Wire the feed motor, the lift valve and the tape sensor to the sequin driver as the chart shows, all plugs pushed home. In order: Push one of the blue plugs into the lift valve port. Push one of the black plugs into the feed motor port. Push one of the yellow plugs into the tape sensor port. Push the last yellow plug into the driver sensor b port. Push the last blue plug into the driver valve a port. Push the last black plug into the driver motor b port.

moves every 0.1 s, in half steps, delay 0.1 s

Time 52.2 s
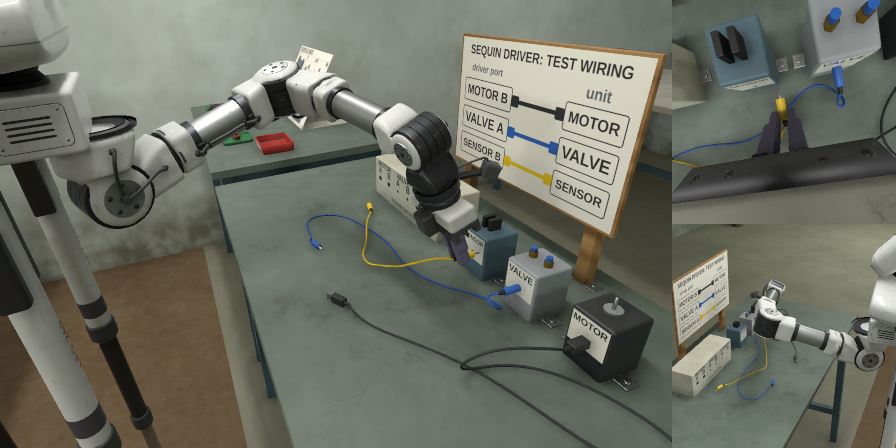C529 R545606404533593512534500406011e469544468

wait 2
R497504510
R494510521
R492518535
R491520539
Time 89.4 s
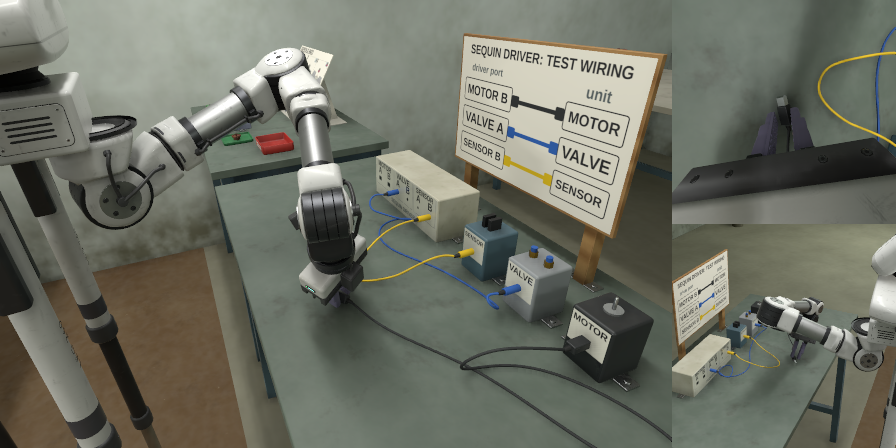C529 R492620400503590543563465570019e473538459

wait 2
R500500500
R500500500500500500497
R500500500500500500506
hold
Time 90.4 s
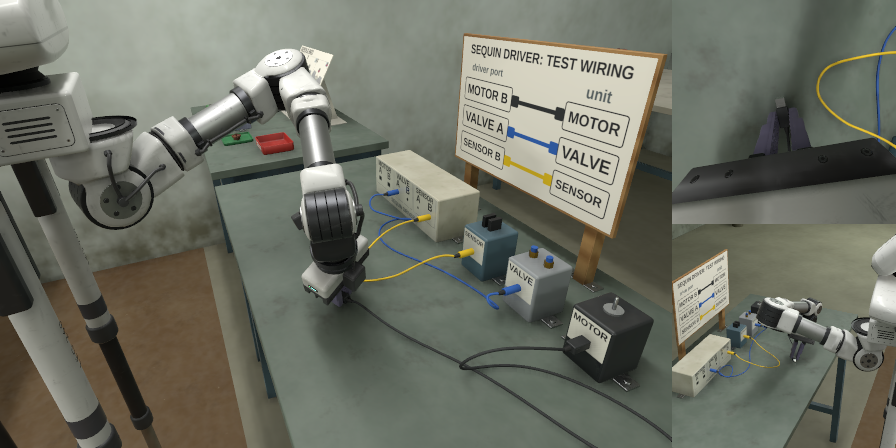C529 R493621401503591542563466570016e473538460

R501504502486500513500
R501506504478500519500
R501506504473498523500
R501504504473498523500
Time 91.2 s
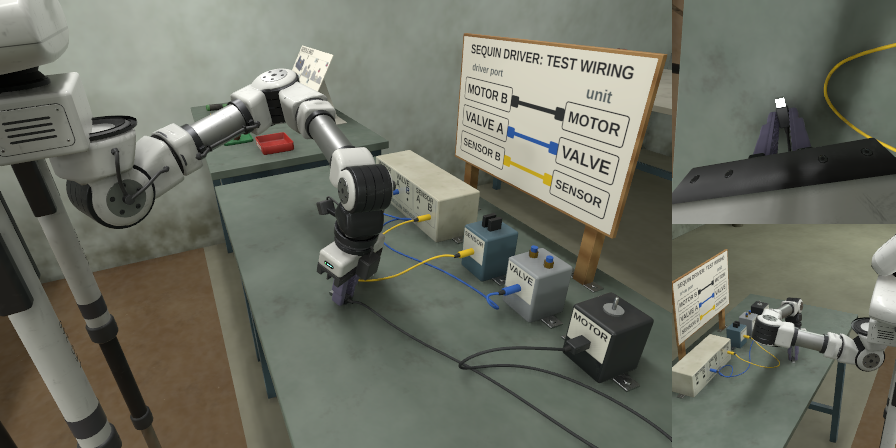C529 R493622402480597517567501575016e467548472

hold
R500500500500500500490
hold
hold
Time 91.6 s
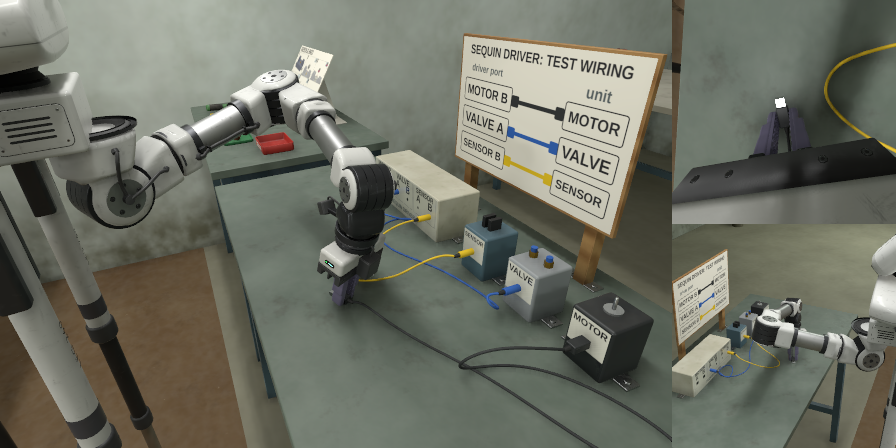C529 R493622402480597517566501575016e467548472

hold
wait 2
R500476506500504500500
R504448516499512498500
R508428538492536491500
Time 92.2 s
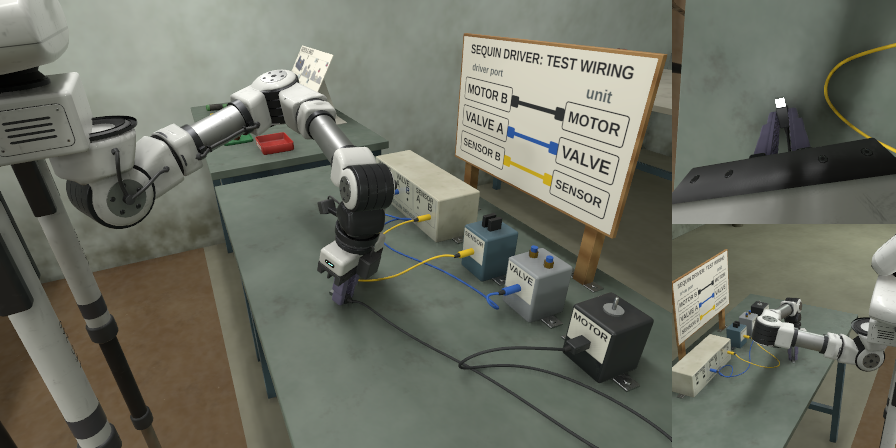C529 R493621402480597517567501574015e466548473

R514426560489560487500
R518444582489572480500
R521466593492574477500
R521486602497574474500
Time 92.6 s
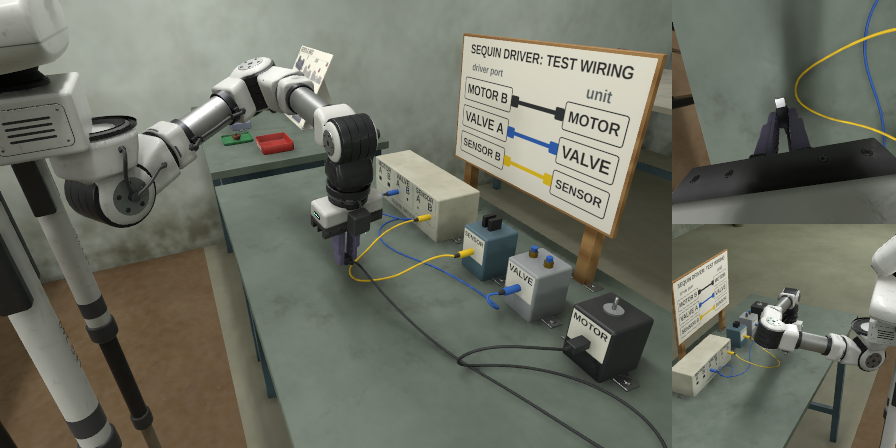C529 R496607413495599515589497546015e453543482

R522494606501574473500
R520498610507576477500
R518498611511576482500
R515498615517578492500
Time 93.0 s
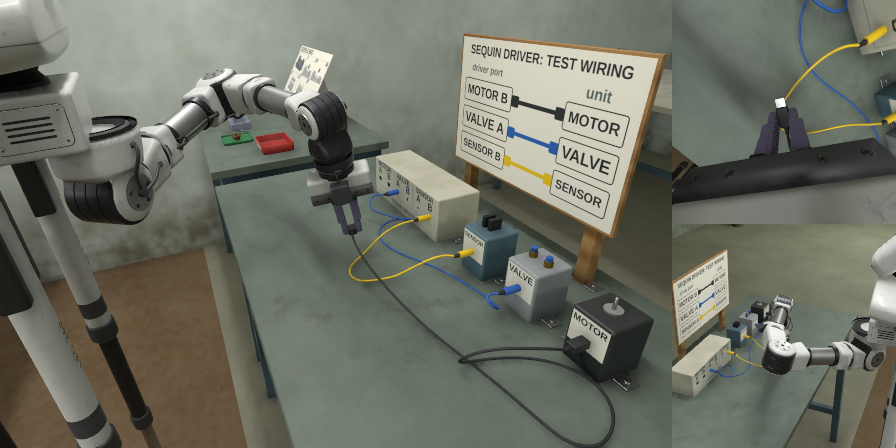C529 R500605434520597511598480496015e429550496

R514498616520578502500
R514500616520576510500
R513500614521576514500
R519502614521576512500
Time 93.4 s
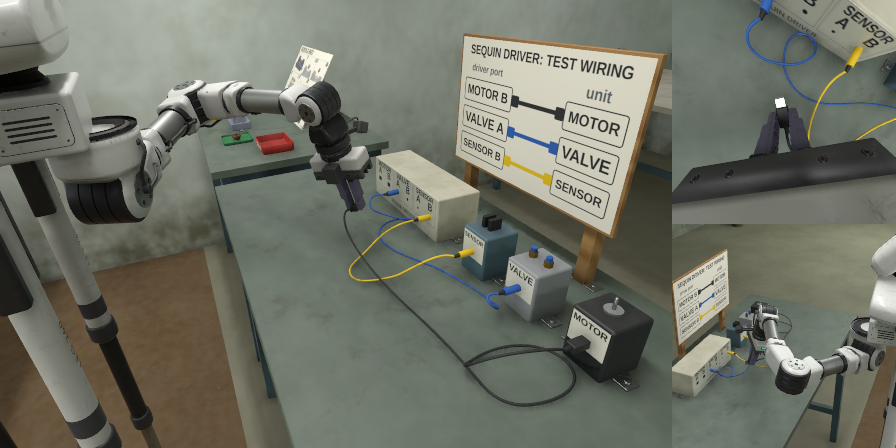C529 R504605460526596509577485439015e410556501

R529502608520574510500e489514503
R544506587515562504500
R553510561512546501500
R546508534508526500500
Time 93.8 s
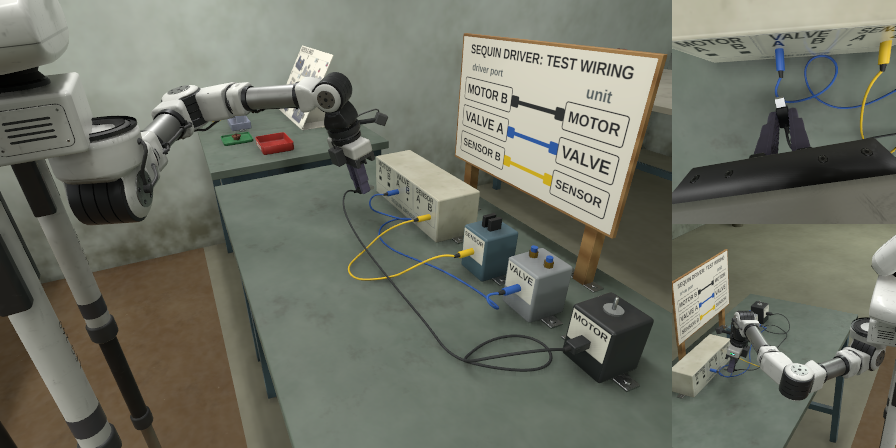C529 R509605479524597509545497411015e409558501

R531504515
R515500504
R506500500
hold
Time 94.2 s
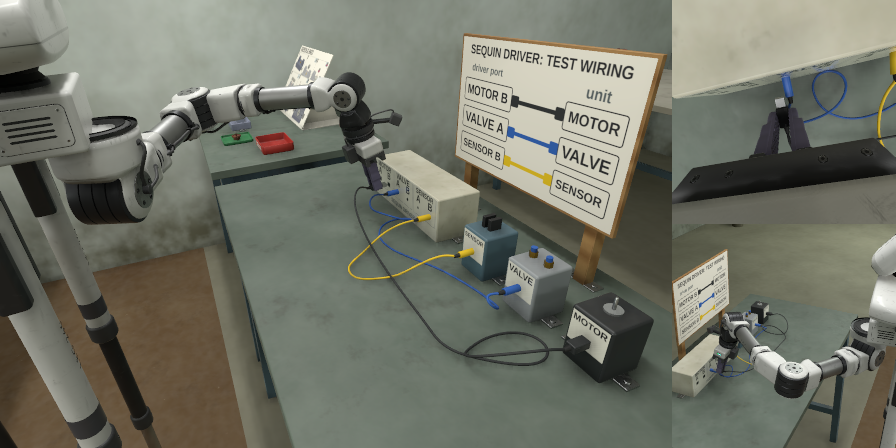C529 R516606484525596509534500406015e414559501

hold
hold
R499504510
R499508525
R499514539
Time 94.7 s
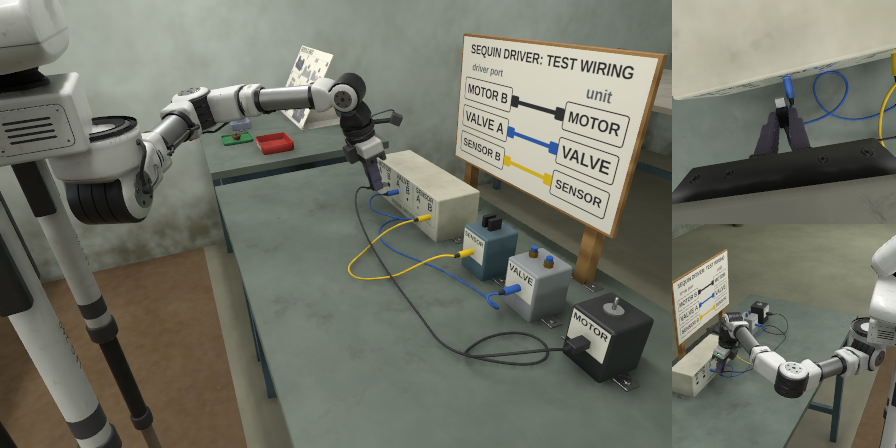C529 R516607485525596510534500406015e414559501

R500518544
R504518537
R510516524
R511510512
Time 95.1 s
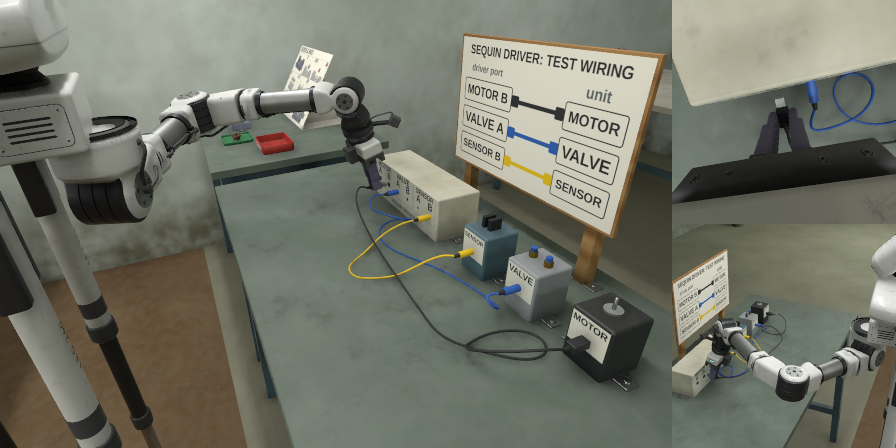C529 R517610493525596509535500406015e412561501

R509506507
hold
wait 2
R502500501
R506500502
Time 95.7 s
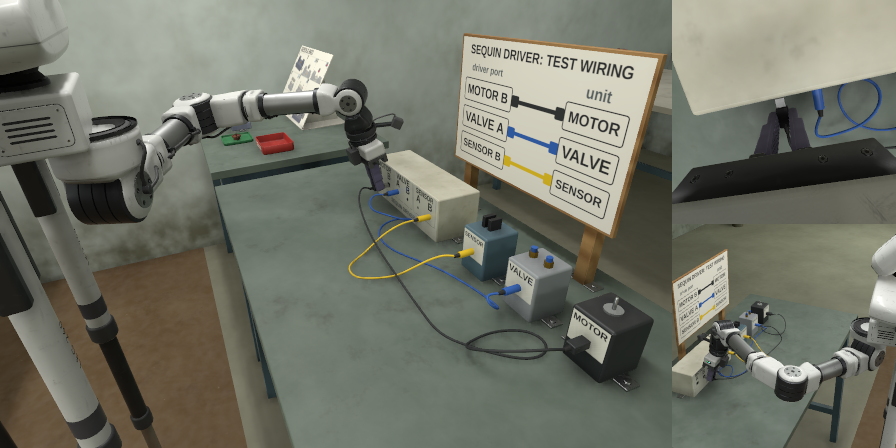C529 R518611494525596509534500406015e414562501

R512500503
R512500503
R513500504
R515500504
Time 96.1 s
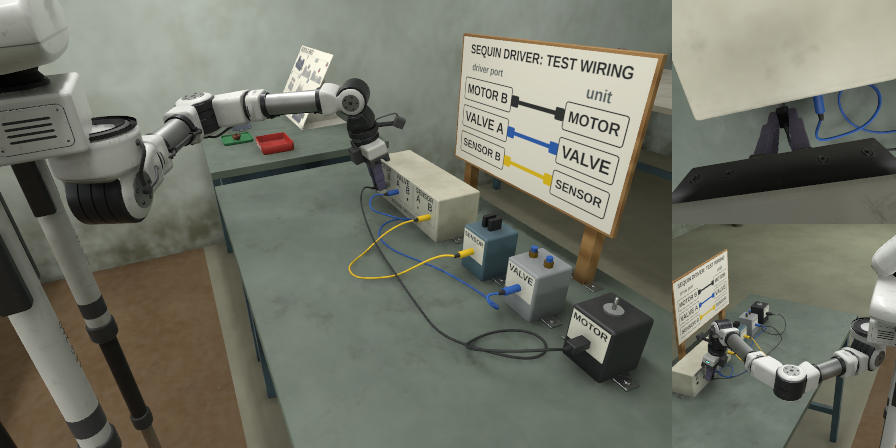C529 R519611494525596509535500406015e415562501

R515500504
R517500505
R519500506
R521500506
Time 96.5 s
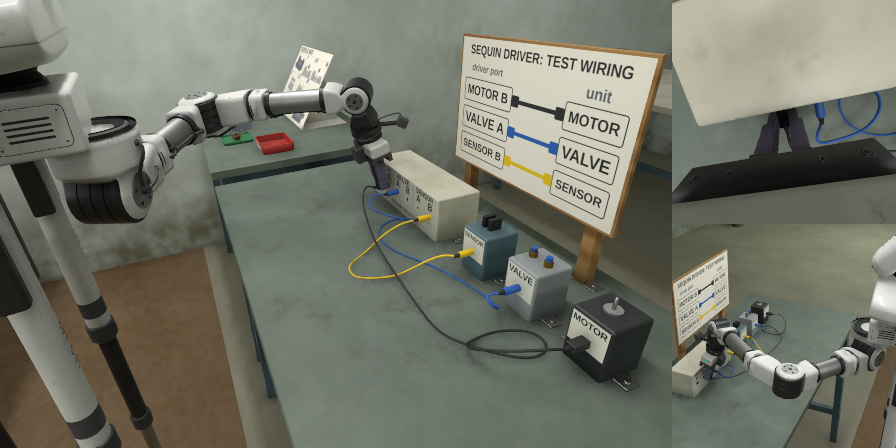C529 R521611495524597509535500406015e417561501

R521500506
R502502501501500498500
hold
R500502500501500496500
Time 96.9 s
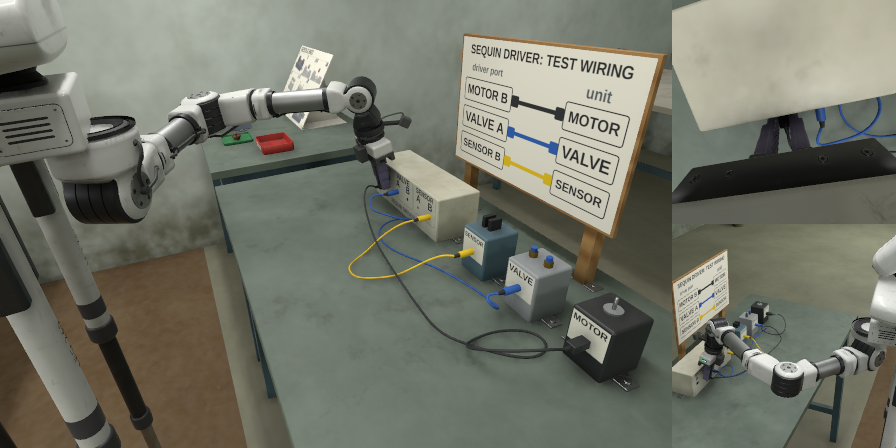C529 R522611495523597509535500406015e419561501

R502500499
hold
hold
R500500500500500500500
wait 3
R500500500500500500514
hold
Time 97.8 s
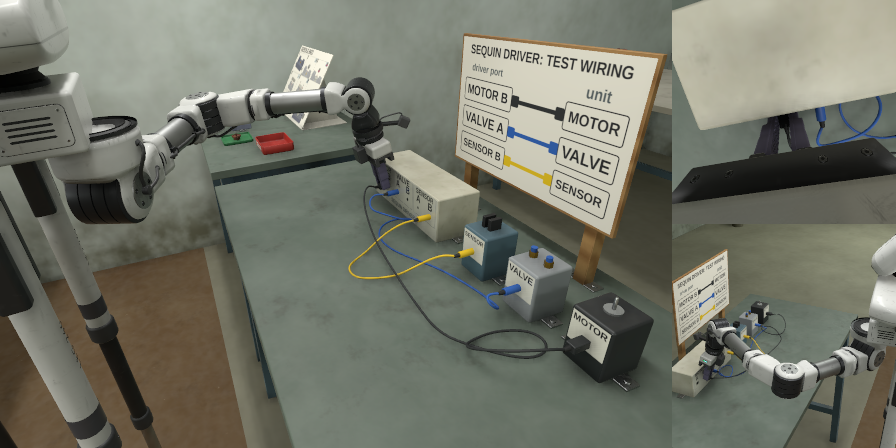C529 R522611495524597509535500406015e418561501

hold
hold
hold
hold
R495478496501502496500
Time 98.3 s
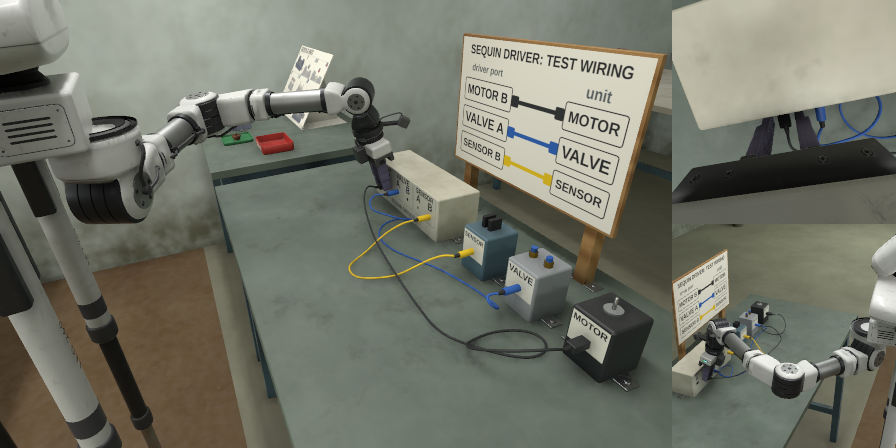C529 R522611495524597509535500406029e418561501

R487452494
R472426490504500495500
R455416483505500497506
R440416479505500497500
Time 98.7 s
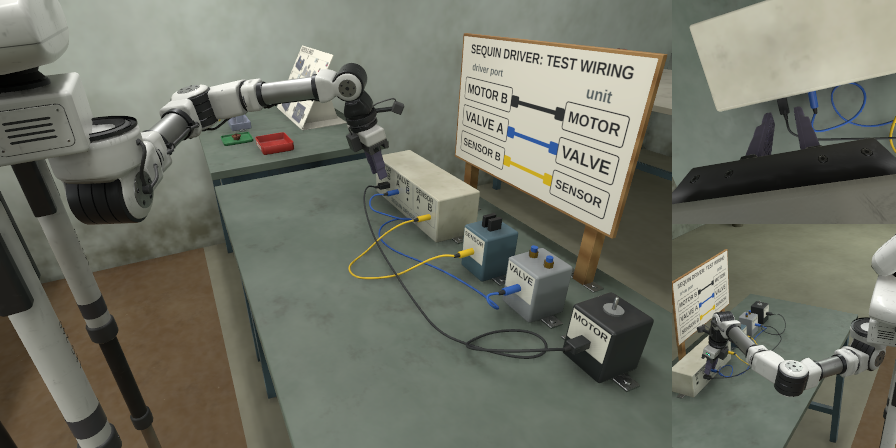C529 R518601494527596511534501406029e414557501

R428422475501500496519
R421430471
R421436471497502497512
R432450474494502498500
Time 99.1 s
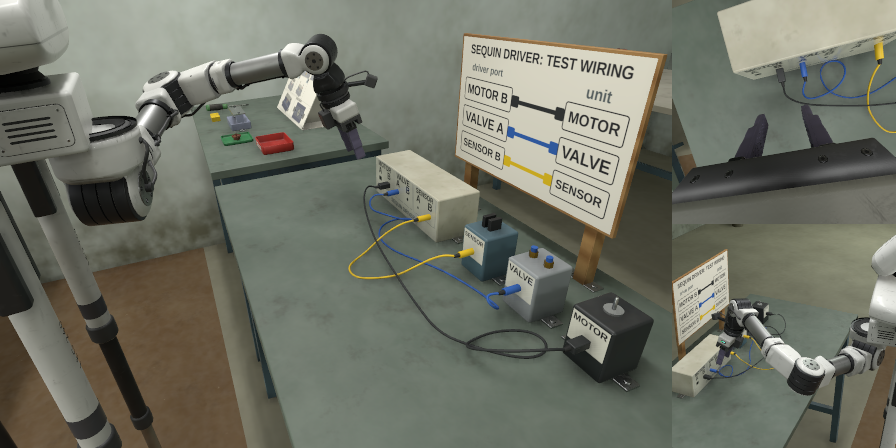C529 R501584488530595512534501406060e397548500

R447464481
R470480489
R489492495
hold
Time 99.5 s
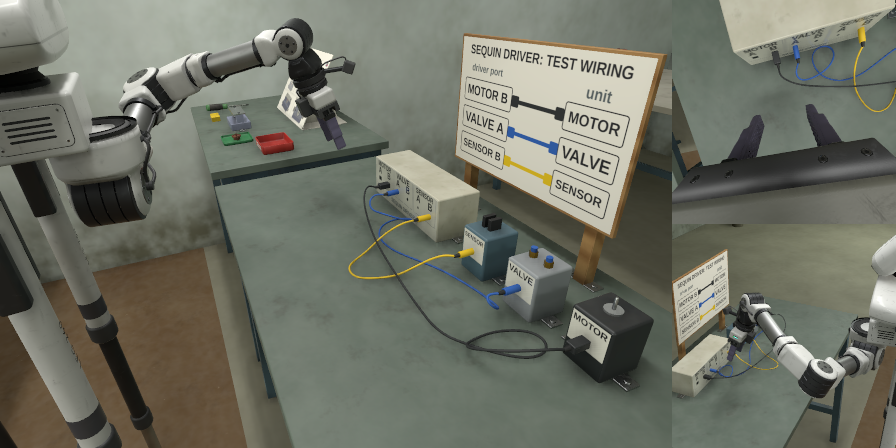C529 R494579485530595510534500406060e391547499

hold
hold
hold
hold
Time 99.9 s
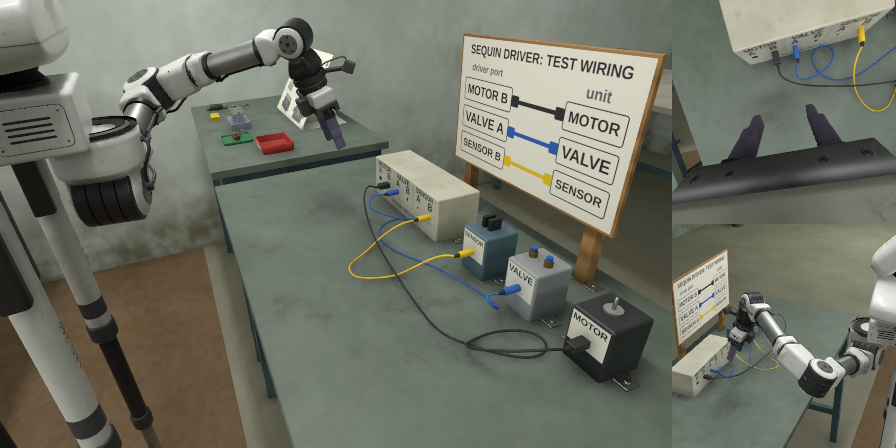C529 R494579485530595510534499406060e391547499

hold
hold
hold
hold
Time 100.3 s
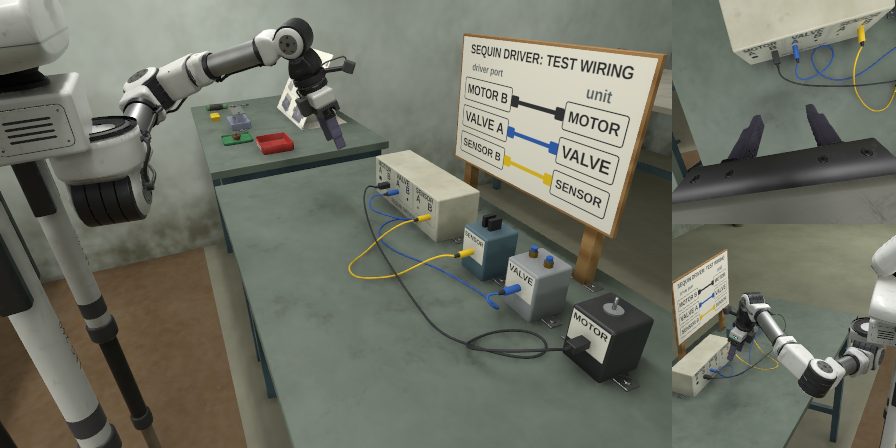C529 R494579485530595510534499406060e391547499

done
